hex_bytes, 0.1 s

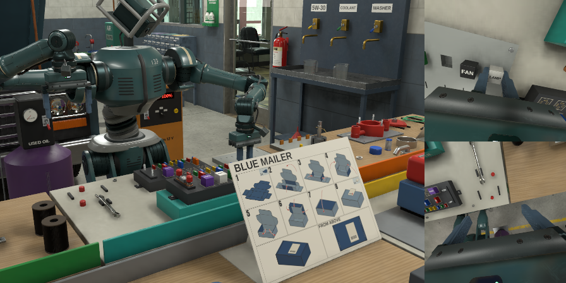R -431 306 1320, 0 100 -1, -84 0 -54, 110. L 115 545 1520, 0 100 -1, -84 0 -54, 28. Base. Camera 1431, 0 29 96, 100 0 0

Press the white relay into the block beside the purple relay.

800800800800800800000800800800800800800D6C800800800
